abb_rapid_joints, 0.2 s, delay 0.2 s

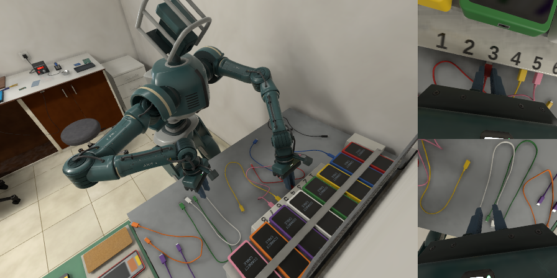R joints 49 89 -52 135 82 -81 39, 331 -329 119, 17 3 -98, 14 -99 -1, 23. L joints 91 -11 -118 50 96 -54 44, 585 -101 39, 32 -12 -94, -35 -94 0, 15. Torso joints 380. Base. Camera 631 -661 766, -45 60 -66, 85 52 -10
T_ROB_R: MoveAbsJ [49.3,88.8,-51.6,135.2,82.2,-80.8,38.9], vmax, fine, tool0;
T_ROB_R: g_MoveTo 23.2;
T_ROB_L: MoveAbsJ [91.4,-11.0,-118.2,50.4,95.6,-54.0,43.7], vmax, fine, tool0;
T_ROB_L: g_MoveTo 14.8;
Set_torso [380.1];
Set_base [0.0,0.0,0.0];

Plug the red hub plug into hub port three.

T_ROB_R: MoveAbsJ [49.3,88.6,-51.7,134.9,82.2,-80.8,38.7], vmax, fine, tool0;
T_ROB_L: MoveAbsJ [89.4,-13.2,-117.3,44.0,96.4,-54.6,39.7], vmax, fine, tool0;
T_ROB_L: g_MoveTo 0.0;
